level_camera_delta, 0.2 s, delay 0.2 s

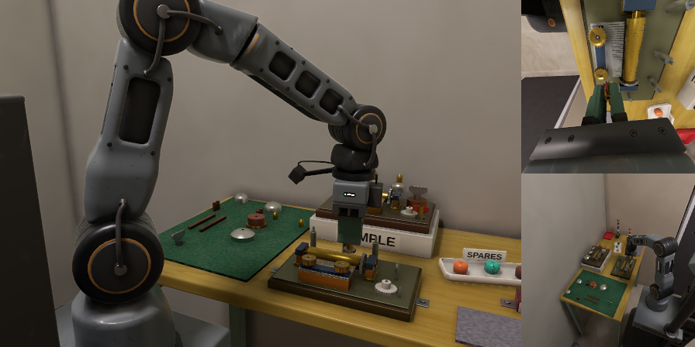R 151 284 671, -1 100 1, 31 -1 95, 10. Base. Camera 1261, 0 25 97, 100 1 0

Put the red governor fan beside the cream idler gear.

R570520461499512499497 B500500500
